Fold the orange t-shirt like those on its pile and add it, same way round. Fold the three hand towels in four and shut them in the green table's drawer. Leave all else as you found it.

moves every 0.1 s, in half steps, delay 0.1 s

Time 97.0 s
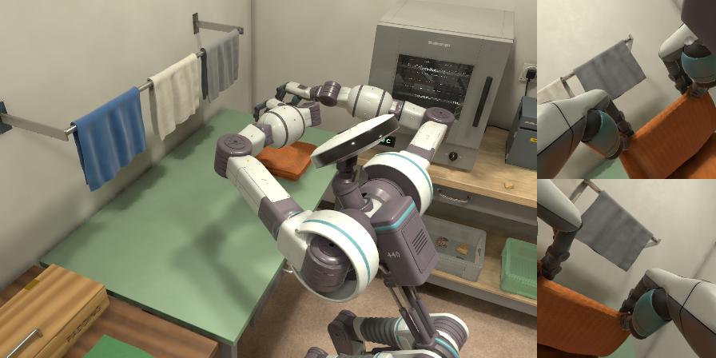C534 R517725723451580534434440545007t520548652i530566656m506583654e665707648 L497725682450580533567559456002t516449651i531436655m506416655e473691560

R534536486 L530534485497498497500e507512505
R518520493497498497500 L519520491
R507508499
hold
hold
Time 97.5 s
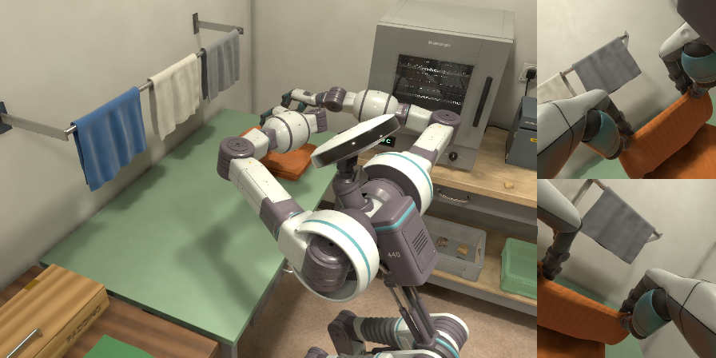C534 R523731721452582532432442546007t520548652i530566656m506583654e671708644 L503731680452582531569558455002t516449651i531436655m506416655e474695562

hold
hold
hold
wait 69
R510510496 L509510495498500499500
R521522492499500497500 L520522489497500497500
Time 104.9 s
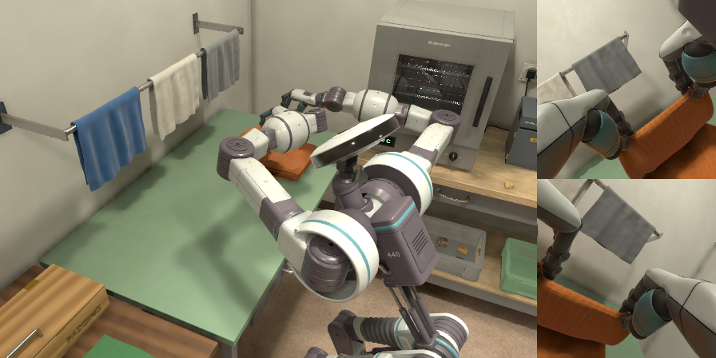C534 R523731721453582532432443546006t520548652i530566656m506583654e670708644 L503731680452582531569557455002t516449651i531436655m506416655e474695562

R531532487498500495500 L532532485498500495500
R539538484496498494500 L539538484496500494500e511520509
R543546481494498493500 L544544479494500493500e513520510
R547550481494498493500 L546546478494500493500e513526510
R547550481494496493500 L546548478496498494500t510470486e515532511
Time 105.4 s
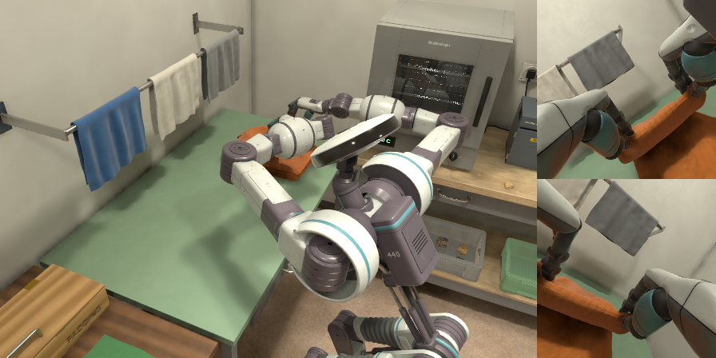C534 R532741716456585529429447547006t520548652i530566656m506583654e677708640 L513741675456585529571552453002t516449651i531436655m506416655e476699563

R547550481494496493500 L546548478494498493500e519530512
R545548480495498491500 L547546481494500493500e521528513
R545546480497498492500 L545546480494500493500e516528509
R543544481496498494500 L543544481494500493500
R539542484494498493500 L538540481496498494500
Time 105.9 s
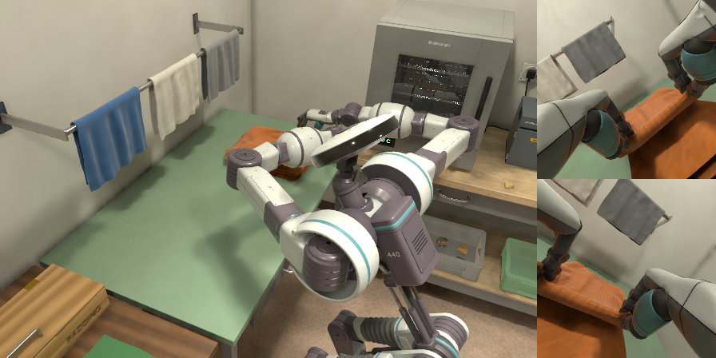C534 R544754711461588525425453547006t520548652i530566656m506583654e685708633 L525754670461589525575546452002t516448651i531436655m506416655e481708566

R534538486494498493500e521502481 L535536484495498496500
R531532487496498494500 L530530487495500496500
R526526489 L524524489497500497500
R519522491497498497500 L519520491497500497500
R513514495 L514514493
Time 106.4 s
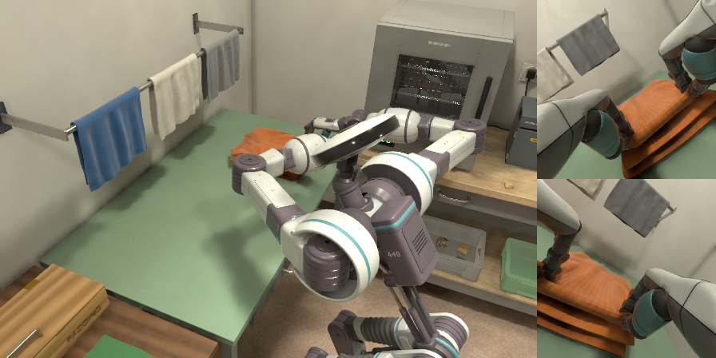C534 R553762708464591522423458547006t520548652i530566656m506583654e690708628 L533762666465591522577542451002t515448651i531436655m506416655e485714568

R508510497499500497500 L506508496
L503504497
hold
L500500500
hold
Rt503504499i499488494m500490500 L500500500501500498500t507500501i498512494m500513500
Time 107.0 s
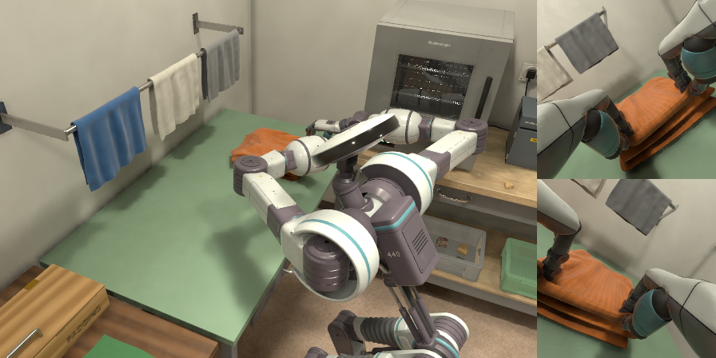C534 R554764707465591522422459548006t520548652i530566656m506583654e691707627 L535764666465591521577541451001t515448651i531436655m506416655e486716569

Rt502489501i499516499m500493500 Lt508515503i498490497m500511499
Rt502484501i499519497m500499500 Lt509521503i498481497m500506499
Rt502481500i499525496m500507500 Lt509522501i499471497m500496499
Rt501486500i500515499m500510500 Lt502515500i500478500m500489500
Rt500492500i500507502m500510500 Lt498508500i501490502m500486501
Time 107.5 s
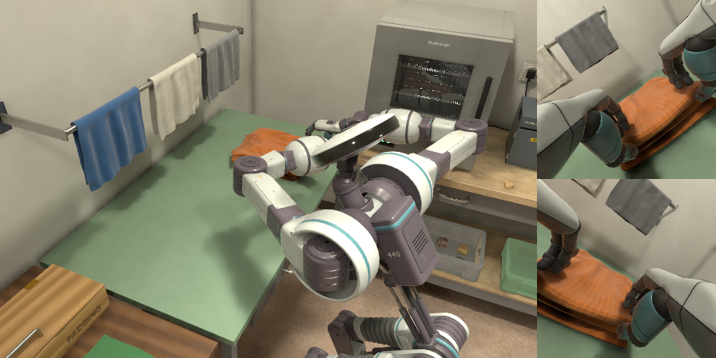C534 R554764707465591521422459548034t522530653i529588652m506582654e691707627 L535764665466591522577540451032t525471654i529413652m506423654e485716568

Rt499497500i501501503 Lt497502500i501499503
Lt497500500i501502502m500494500
Ri500499500
Ri500499500
Lt500499500i500501500
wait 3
R500496500 L500496500
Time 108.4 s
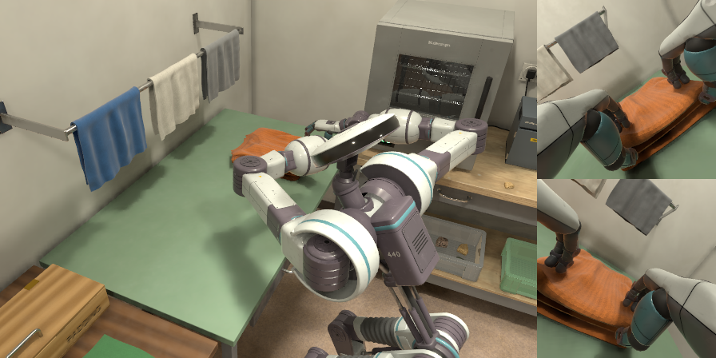C534 R554764707465591521422459548044t521525653i530590655m506590654e690707627 L535764666466592522577540451044t521474654i530410655m506410654e485716568

R498474499498508499500 L497472497498504499500e492478499
R496448498497516497500 L493446495497506497500e483464495
R491432501498518495500 L487434495498506495500e478464491
R485432505498516495500 L482434497496506494500e475468487
R479436508496512494500 L476440501494506493500e472458484
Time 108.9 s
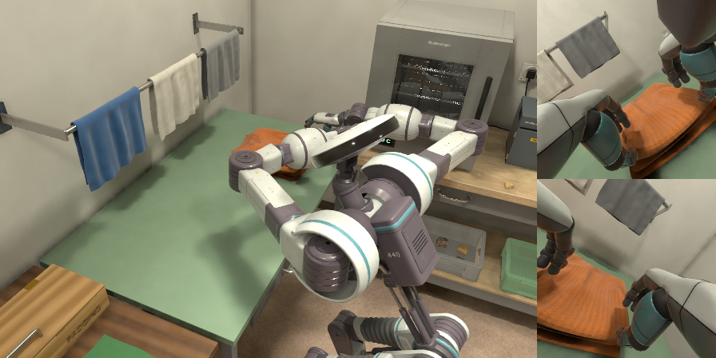C534 R553753707469592523427462556044t521525653i530590655m506590654e690708627 L533753665469593521576538448044t521474654i530410655m506410654e482710567

R476442511492510492500 L471442501494504493500e473432482
R472440514492508492500 L469442502495504491500e474410478
R469440513493508491500 L464440502493504491500e475420476
R466440514493508491500 L462440503493504491500e475422472
R465442516493508491500e470496524 L460442502493504491500e478428471
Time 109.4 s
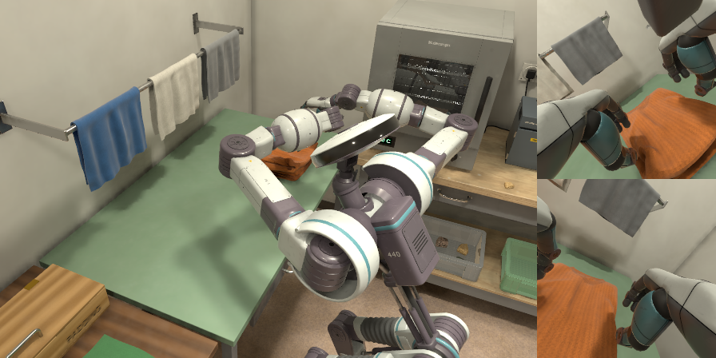C534 R546737710478596519429471565044t521525653i530590655m506590654e682707635 L525737665476596517576529443044t521474654i530410655m506410654e475693562

R465442516495508491500e447494543 L462442503493504491500e480424470
R468444515493508491500 L462442503493504491500e482440471
R465440516492508492500 L464440504493506491500e479458472
R465442516492508492500 L462442503493506491500e479470474
R465442516495508491500 L462444503495504491500e486456472
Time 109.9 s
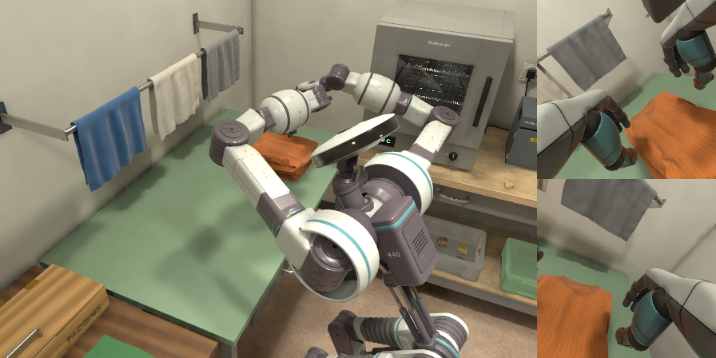C534 R538722714485598513433480571044t521525653i530590655m506590654e668706646 L516722666485598512576519437044t521474654i530410655m506410654e470676554

R468444515495508491500 L464446504495504491500e490450472
R480466507 L478464501
hold
hold
R503500503
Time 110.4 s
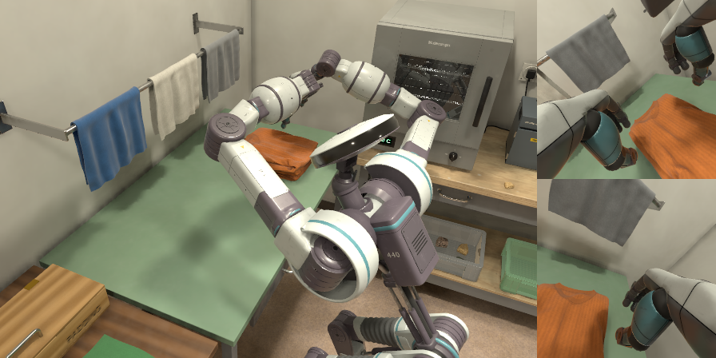C534 R532713716490599511435486575044t521525653i530590655m506590654e656703653 L510713666490599509575514435044t521474654i530410655m506410654e468668549

hold
R498500499
hold
R498502499
hold
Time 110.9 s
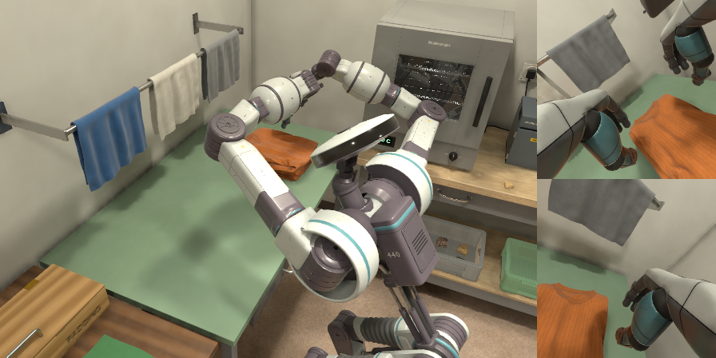C534 R532713716490599511435485574044t521525653i530590655m506590654e656703653 L510713666489599509575514435044t521474654i530410655m506410654e468668549

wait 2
R500496500 L500498500e497506501
R500486500e497496501 L500488500e494524508
R500474500e495490502 L500474500e495532513
R501466498e495480502 L500466500e497526512
R501452498e493474501 L500456500e502516512
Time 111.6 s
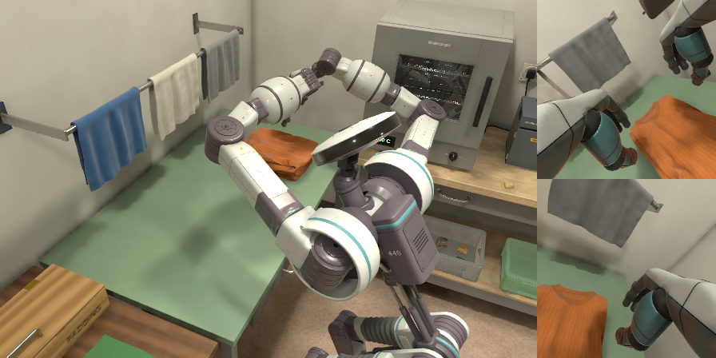C534 R532710716490599511435485574044t521525653i530590655m506590654e655702653 L510710666490599509575514435044t521474654i530410655m506410654e467672551

R501444498e490472504 L501446498e504510510
R500450500e492470503 L501450498e507500509
R500456500e495470502 L502458501e508492508
R500460500e496470500 L502460501501500503500e508488506
R500462500e496470500 L502462501e507488503
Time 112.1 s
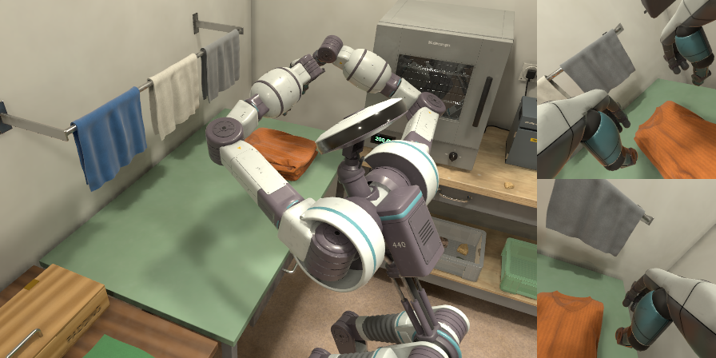C534 R532697716490599511435485574044t521525653i530590655m506590654e653694654 L510697666490599509575514435044t521474654i530410655m506410654e468673553

R500466500e496474500 L500466500e505486504
R500462500e496472500 L498464499e507486503
R499460502e498468499 L500460500e507484503
R500460500e498470499 L500464500e509486504
R500466500e498474499 L500468500e509488504
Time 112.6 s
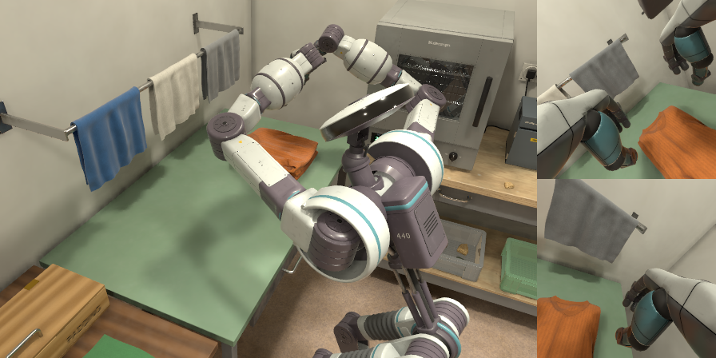C534 R532687716490599511435485574044t521525653i530590655m506590654e652686654 L510687666489599510575515435044t521474654i530410655m506410654e470669554

R500464500e498472499 L500464500e510484502
R500460500500500500500e498466499 L502458501e512480503
R500458500e498468499 L502458501e514482504
R500460500e496470498 L500462500e512486503
R500460500e496468498 L500460500e514488502
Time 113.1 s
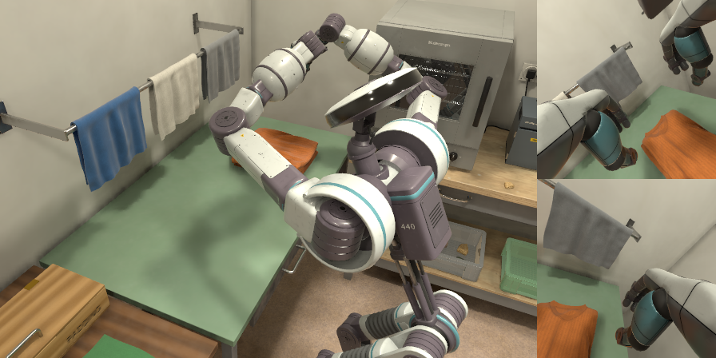C534 R532678716490599511435485574044t521525653i530590655m506590654e651678654 L510678666489599509575515435044t521474654i530410655m506410654e473665555

R500462500e496466498 L497462501e516490503
R497470501e499468497 L499468502e519496502
R497482501e500472496 L500482500498500499500e519506502
Re499486497 L500494500e517520505
R499504502 L499506502e511526505
